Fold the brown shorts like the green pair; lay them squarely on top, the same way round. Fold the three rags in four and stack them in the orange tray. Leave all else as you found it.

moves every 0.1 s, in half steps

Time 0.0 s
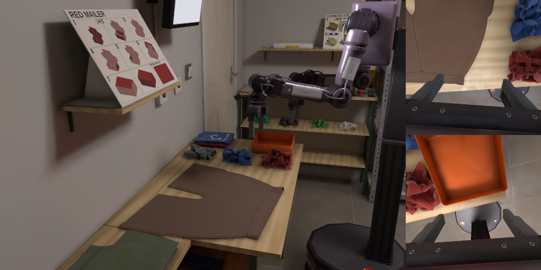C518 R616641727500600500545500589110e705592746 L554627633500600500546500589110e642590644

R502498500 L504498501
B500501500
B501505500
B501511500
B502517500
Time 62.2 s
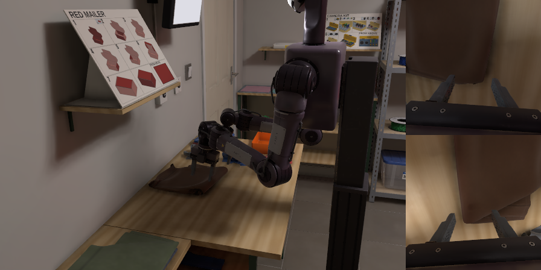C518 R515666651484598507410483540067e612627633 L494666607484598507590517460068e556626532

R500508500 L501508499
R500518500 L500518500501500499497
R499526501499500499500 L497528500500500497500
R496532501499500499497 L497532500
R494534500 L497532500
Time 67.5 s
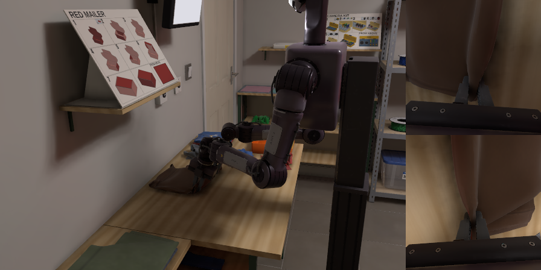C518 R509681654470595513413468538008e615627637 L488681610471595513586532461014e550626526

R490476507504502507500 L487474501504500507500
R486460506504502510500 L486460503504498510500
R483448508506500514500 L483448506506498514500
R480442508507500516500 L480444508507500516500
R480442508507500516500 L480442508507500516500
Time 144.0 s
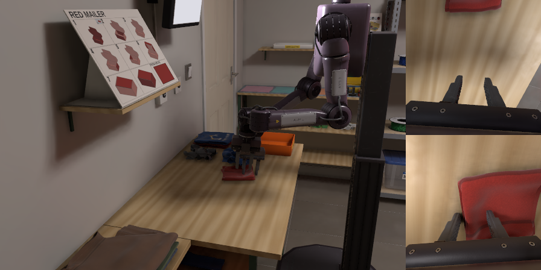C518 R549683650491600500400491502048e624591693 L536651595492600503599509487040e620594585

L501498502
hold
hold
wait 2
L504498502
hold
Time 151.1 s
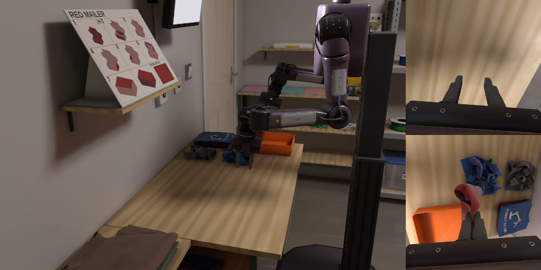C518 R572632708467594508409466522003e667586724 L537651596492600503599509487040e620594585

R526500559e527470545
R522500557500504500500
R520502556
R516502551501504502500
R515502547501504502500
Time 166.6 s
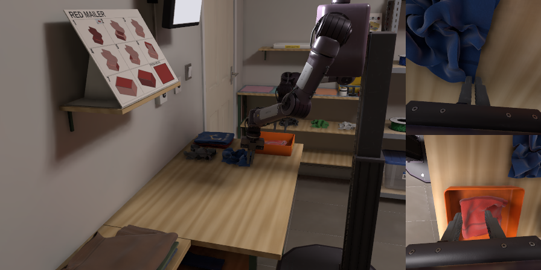C518 R596653718492600502403491522042e677581727 L552680676490599501599510491006e588589601

L508492450501508502500
L505496444500510500500
L506498441500510500500
L506498438500510500500
L507500437500510500500
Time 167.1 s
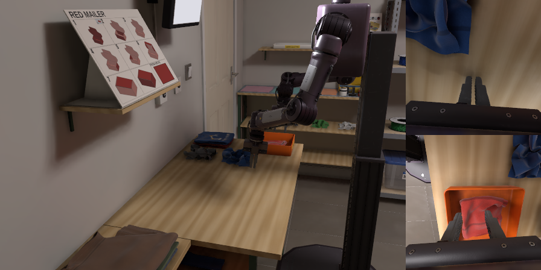C518 R596653718492600502403491522042e677581727 L554679660489599502598511482004e589591584

L505500437500508500500
L503500435500508500500
L502498452500508500500
hold
L500500497
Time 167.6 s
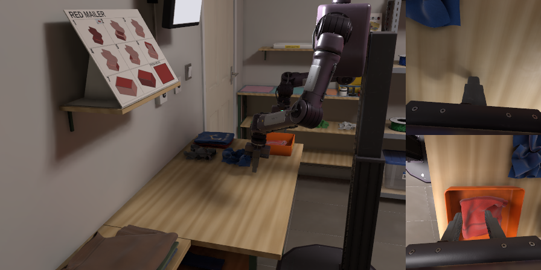C518 R596653718492600502403491522042e677581727 L554679649489599503596511476000e590590573

hold
L501494504500500500510
L501482514
L503474532500500497528
L503470547499498496500
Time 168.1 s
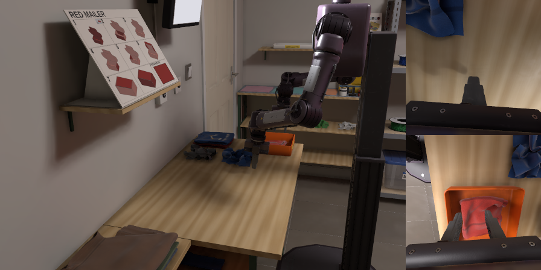C518 R596653718492600502403491522042e677581727 L554676653490600503597510476000e591590576

L503476560499498496538
L504488564499498496500
L504502564499496496500
L506520560498496494500
L508528553499496496500
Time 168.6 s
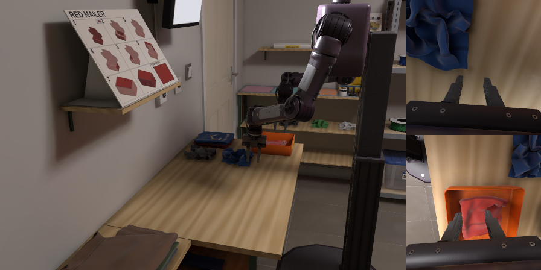C518 R596653718492600502403491522042e677581727 L555675670496600501598504479038e589590594

L506528542500496497500
L503524526
L503518510
L502514499
L500512497
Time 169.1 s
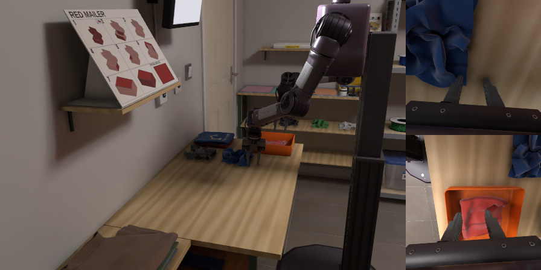C518 R596653718492600502403491522042e677581727 L556682677497600500598503480038e587588603

L502512499
L502508499
L501504494
L501504486
L502504477
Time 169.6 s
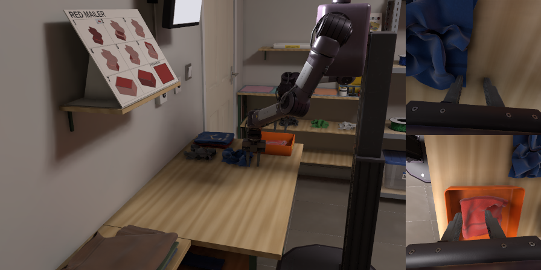C518 R596653718492600502403491522042e677581727 L556683677497600501598503480038e587588603

L502504467499502498500
L500504459
L502504452500504500500
L504504448
L503504443497504500500
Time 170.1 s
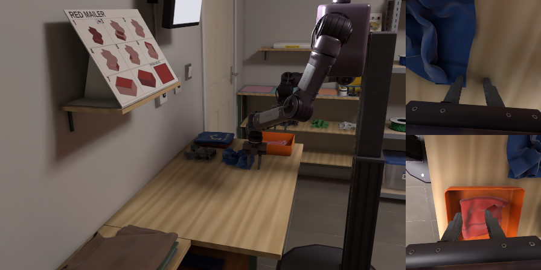C518 R596653718492600502403491522042e677581727 L556683666497600502597503478038e588590593

L503504441497504500500
L502504439497504500500
L501504439
L502504439500504500500
L503504441
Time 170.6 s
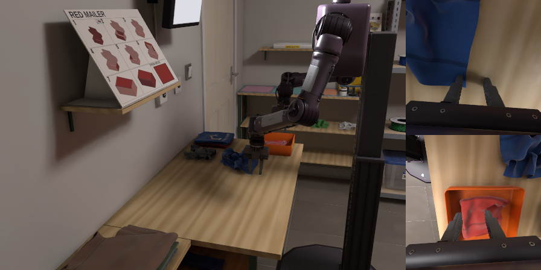C518 R596653718492600502403491522042e677581727 L556683652497600502597503474038e589591581

L502504439499504498500
L503504441497504500500
L501504445498504501500
L503504451
L501504455499502498500
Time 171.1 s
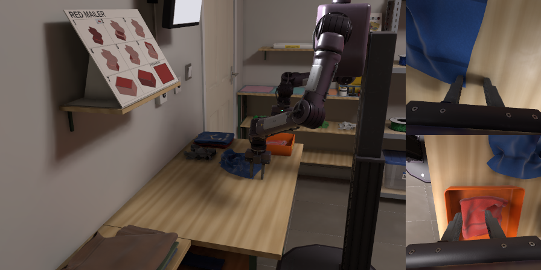C518 R596653718492600502403491522042e677581727 L556683640497600502596503472038e591589570

L502504462
L501504470497502500500
L501504479
L503504487
hold
hold
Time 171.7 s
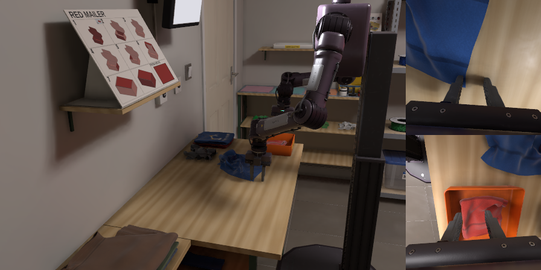C518 R596653718492600502403491522042e677581727 L556683635497600501596503471038e592588566

R496500493500504500500 L502502493
R493502485500508500500 L502500493
R488504479500510500500 L503498495500500500500
R482506476499514498500 L502496496
R480510473499516498500 L500494497
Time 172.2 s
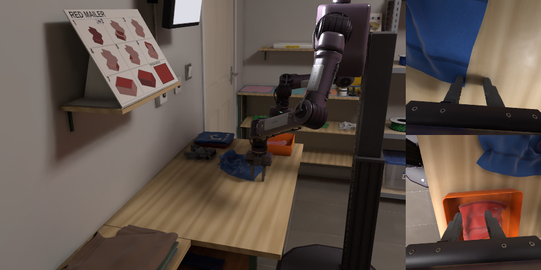C518 R593654714493600502405492530042e674584723 L556683635497600501595503470038e592588565

R476512468497520500500 L499492498
R476514465497524500500 L500490500
R474516462499526498497 L502490499500500500503
R474520462499528498497 L500492500
R475522464499530498500 L499494498
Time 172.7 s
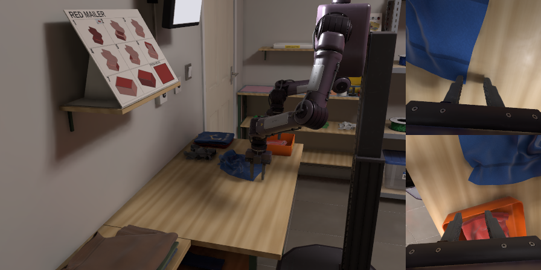C518 R585659705494600502414494551042e667589715 L556681635497600501596503471039e592588565

R478526467499528498500 L497494500500502500500
R479528471497522500500 L496496501500504500500
R481530474497518500500 L494498505500506500500
R482532476500516500500 L494498505500508500500
R484536477500516500500 L490498503500508500500
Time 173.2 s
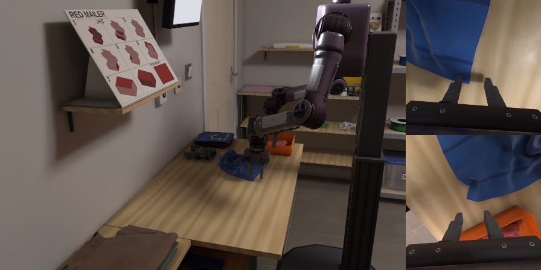C518 R579667697497600501427497568039e661591715 L554680635497600501594503466041e591588566

R485538479500516500500 L490498503500506500500
R488536482500516500500 L491498505500506500500
R493532485500516500500 L491498505500508500500
R497528490499514498500 L494498502500506500500
R499524496499512498500 L500500500500506500500
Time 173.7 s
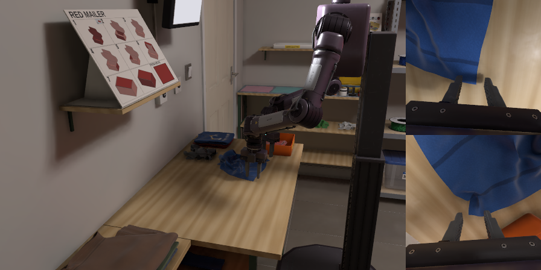C518 R576677692498600502438498579039e655592715 L551680636498600501592502460041e588588568

R500518497 L500502500
R502516499501502502500 L500504500
R503514500 L503506500
R502512499500500500500 L502506499
R500510500 L502508499
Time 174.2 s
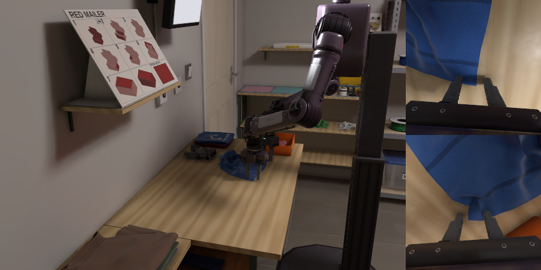C518 R576682692498600502441498581039e653592716 L551682636498600501591502459041e588588568

R500508500 L502508499
R502506499 L502506499
R503504500 L500506500
R503504500 L503506500
L503504500
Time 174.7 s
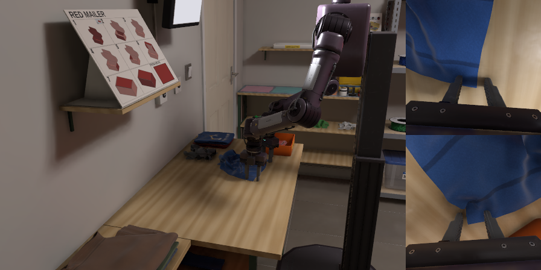C518 R575683692498600502441497580039e653592716 L551683637497600501591503459041e587588569

hold
hold
R503504500499500498495 L502504499500500500493
R501504502500500500490 L500504500500500500488
R500504503 L498504501
R497504505500500500484 L494504502500500500485
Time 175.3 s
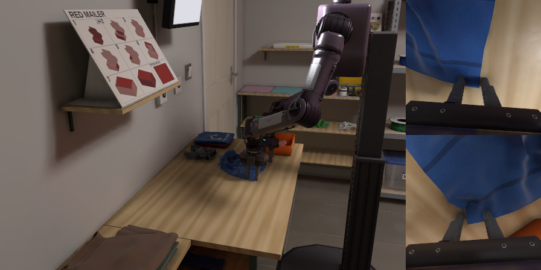C518 R575683692498600502441497580031e652592716 L550683637497600501591503459029e587588569

R498504507 L497504500500500500500
R499504506500500500494 L497504500501500502494
R498504507 L496504501
R499506506501500502495 L497504500498500501494
R498506507 L496504501500500503500
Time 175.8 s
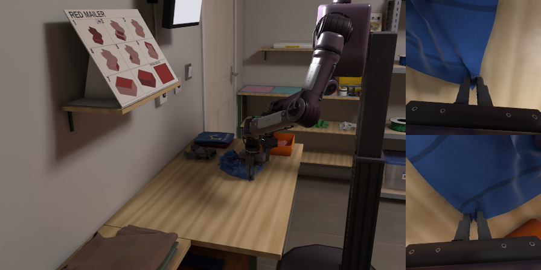C518 R574683694497600503441496580012e652591717 L549683638496600502591505459011e586587570

R499504506503500500496 L496504501501500502497
R498504507503500500500 L494504502501500502500
R499506506503500503495 L496504501500500503495
R499504506503500503500 L496504498501500504500
L499504498
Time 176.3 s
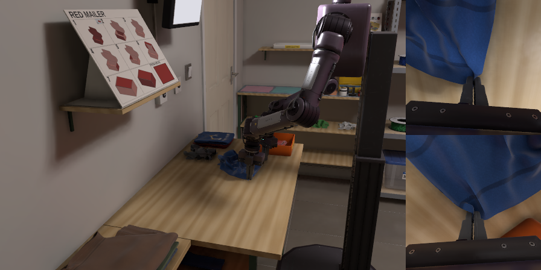C518 R573683695495600505441493580002e651591718 L547683638493600503591508459002e586587569

R501506504503500500500
L499504498
hold
hold
R500496503501498502500 L500496497500498503500
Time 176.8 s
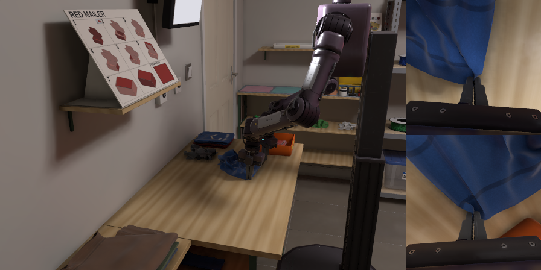C518 R573683695495600506441492580002e651591719 L547683638493600503591508459002e586587569

R498486501500494503500 L498484494501498504500
R496472498499490506500 L495472494502498506500
R495462497501488507500 L494462492502498506500
R492454496502484509500 L494452492502498509500
R486448496503482510500 L491446489502498509500
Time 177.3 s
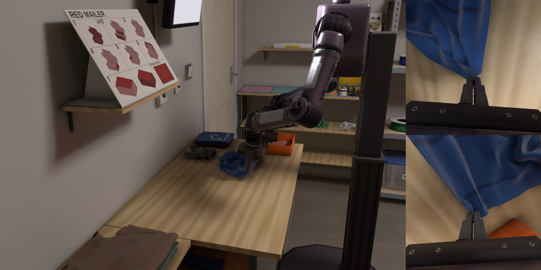C518 R571675695489599506433488574002e654589722 L545675637487599505591514461002e587586563

R481440495505478512500 L485438489503498510500
R475432495503476513500 L480432488503496513500
R471428496506478513500 L476428486504496515500
R468426493509482514500 L473424483504498515500
R464424494511484514500 L470424483504498515500
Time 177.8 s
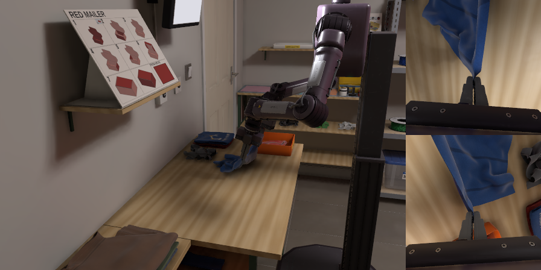C518 R563656693475597508422476558002e654587727 L539656634475596508589526464002e589582554

R458422493511484514500 L464424485504496515500
R455424493510482512500 L463426487506496516500
R452424493511482514500 L461428488506498516500
R454426494511484514500 L460428489504498515500
R453428497510484512500 L458428490504498515500
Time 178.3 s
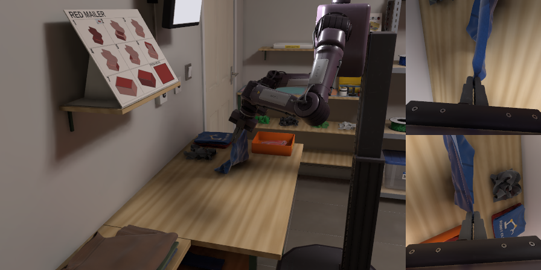C518 R549633691460591513418458540002e647587728 L527633630460591513585542468002e588579549

R450430500510486512500 L458430493504498515500
R450432500509490511500 L456432494505498512500
R450434502509492508500 L455434499503500510500
R450438505509492508500 L453438500503500510500
R454446507508494509500 L456446500502498509500
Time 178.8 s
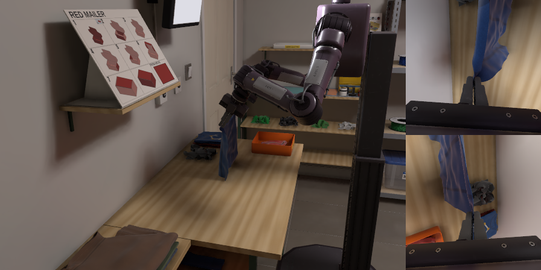C518 R536617691452586515419449529002e637590720 L516617629451586516580551470002e584579552

R460454505506494508500 L463452502502498509500
R467460507505494506500 L468460503502498509500
R472468507505496506500 L474468503
R480474504504498505500 L480474501501500504500
R485482504503498503500 L486480501501500504500
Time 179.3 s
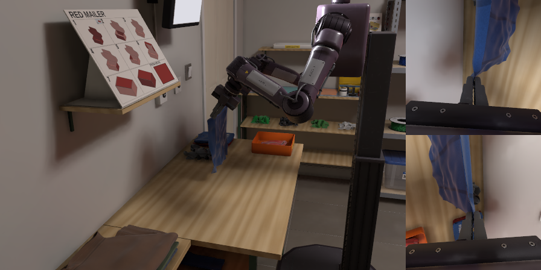C518 R526606693446582516421443522002e629589718 L506607630446582517577557472002e579579557

R494490502 L493488501
hold
hold
hold
hold
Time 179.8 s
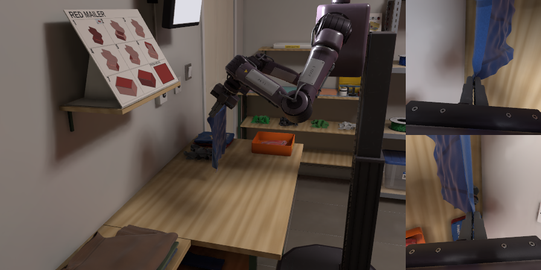C518 R525606693445582517421443522002e628588718 L505606630445582517577557472002e578579558

hold
hold
hold
hold
hold
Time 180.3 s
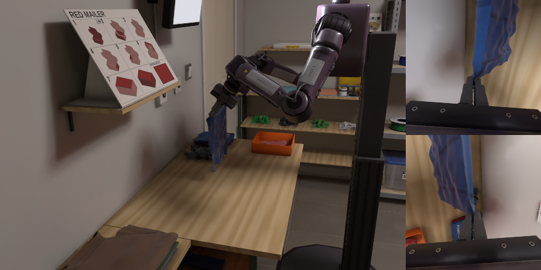C518 R525606693445582517421443522002e628588718 L505606630445582517577557472002e578579557

hold
hold
hold
hold
hold
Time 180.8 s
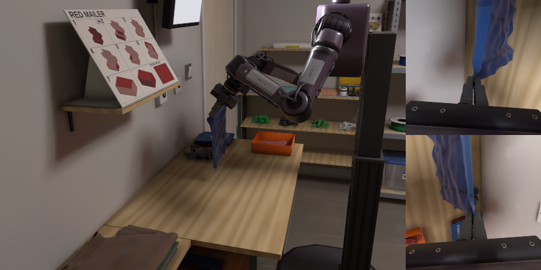C518 R525606693445582517421443522002e628588718 L505606630445582517577557472002e578579557

hold
hold
hold
hold
hold
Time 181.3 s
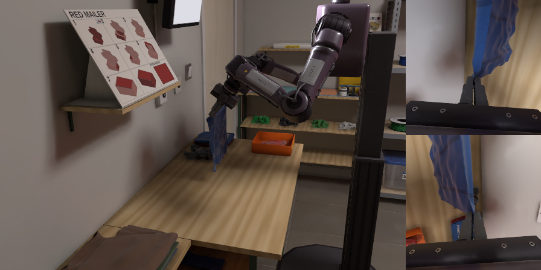C518 R525606693445582517421443522002e628588718 L505606630445582517577557472002e578579557

hold
hold
hold
hold
hold
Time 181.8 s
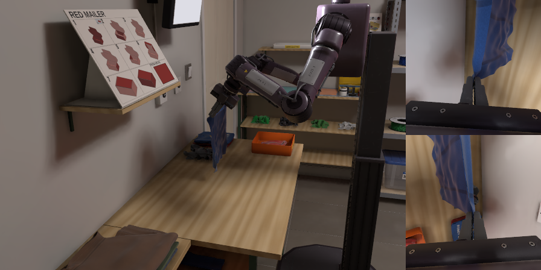C518 R525606693445582517421443522002e628588718 L505606630445582517577557472002e578579557

hold
hold
hold
hold
hold
L504500499
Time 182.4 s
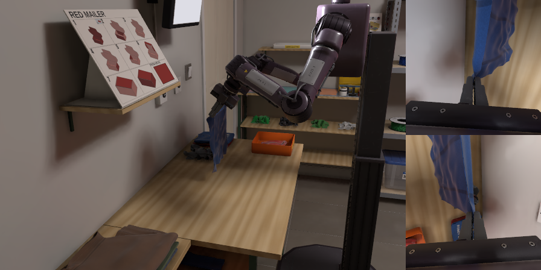C518 R525606693445582517421443522002e628588718 L505606630445582517577557472002e578579557

R504510502 L504510499
R504522502 L506522501
R507534499 L507532499
R512542498 L513542497
R520550499 L521548493
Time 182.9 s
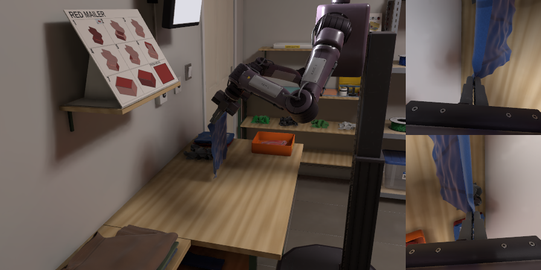C518 R526614692445582517421443522002e628585726 L507614630446582517577557472002e581577552

R530552496 L528550490500500500500
R542550491 L541548487
R551546486500500497500 L553546485500500500500
R557546484499500496500 L558544483500500497500
R558546486 L557544481499500496500
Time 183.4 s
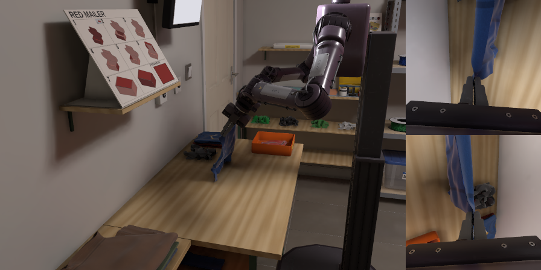C518 R538627688447583516420444522002e632579738 L518627626447583517578556472002e586571539

R557546487499500496500 L556546483499500496500
R554548487498500494500 L553546485498500494500
R555550485498500491500 L551548484498500494500
R554548487498500491500 L551546484498500494500
R554546487498500494500 L554544484498500494500
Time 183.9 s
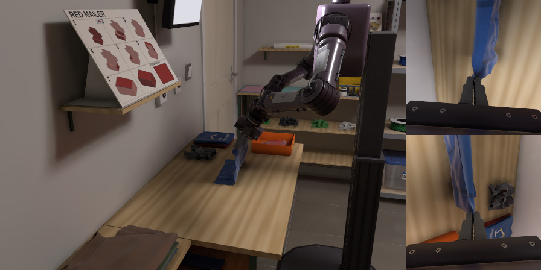C518 R550639685451586515417449523002e635576743 L531639622451586515581551471002e589566533

R555544485498500494500 L554544484498500494500
R555544485498500491500 L553544482496500493500
R555544485498500491500 L554542484496500493500
R555544485498500491500 L554542484498500491500
R555544485498500491500 L556542483497500490500
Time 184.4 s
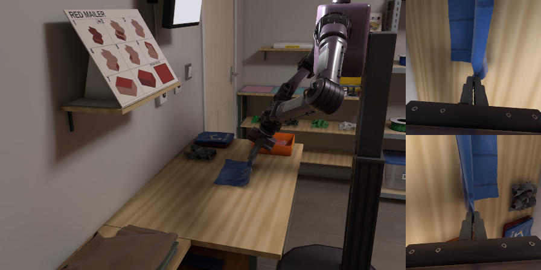C518 R566652680458590513413456524002e636574745 L547652617459590513585543470002e592564531

R557542481497500490500 L556540483497500490500
R558540483497500490500 L557540484498500491500
R558538483497500490500 L558538483497500490500
R558536483497500490500 L558534483495500491500
R558532483497500490500 L556532483495500491500
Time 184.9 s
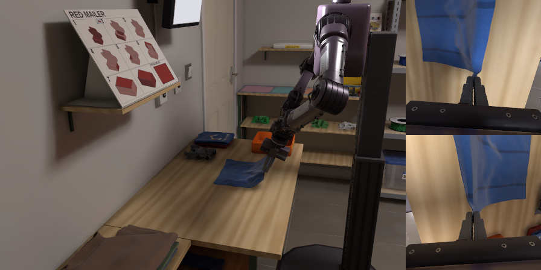C518 R582663674467594510409466525002e638576743 L562663612467594510588534468002e595565530

R554526487498500491500 L554528484498500491500
R551524486498500491500 L551522486498500491500
R547520487499500493500e502504496 L545518486496500493500
R538516489499500496500 L538516489498500494500
R529512491499500496500 L532514492499500496500
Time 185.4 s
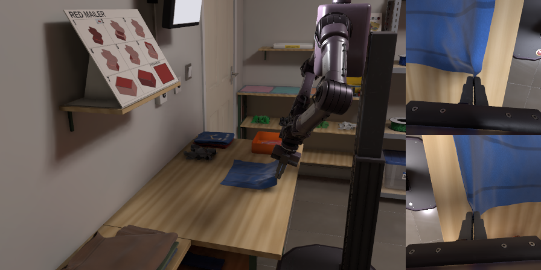C518 R594669671473596508408472526002e639577742 L574669608474596508591528468002e598565530

R528508493498500494500 L525508492
R522506495 L521504493497500497500
L513502497
hold
hold
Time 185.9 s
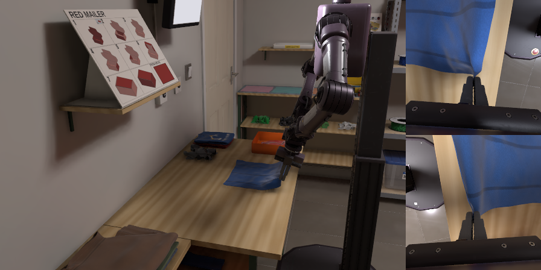C518 R597670670475597507407474526002e640578742 L578670607475597507591526467002e599565530

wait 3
R504498502
hold
hold
R501500502
hold
hold
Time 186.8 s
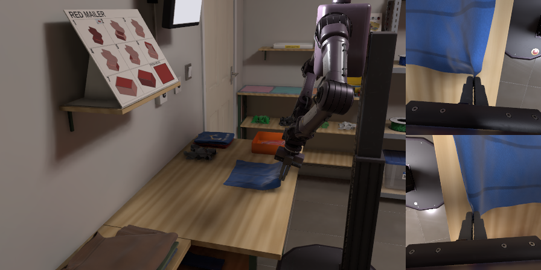C518 R597670670475597507407474526002e640578742 L577670607475597507591526467002e599565530

hold
R498494504 L497494503500498500500
R494488508 L494488505
R490486510 L491484508501498502500
R487484513500502500500 L486480509501498502500
R483478514 L480476511
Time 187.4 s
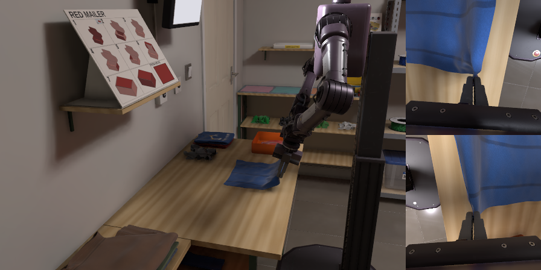C518 R594667672475597507407474526002e642577743 L575667609474596508591527469002e599565529

R476476515501502502500 L477476513500496500500
R471478519501502502500 L472476516501494502500
R465478521500502503500 L466478518501496502500
R460482520 L458482519
R455486521 L453486518
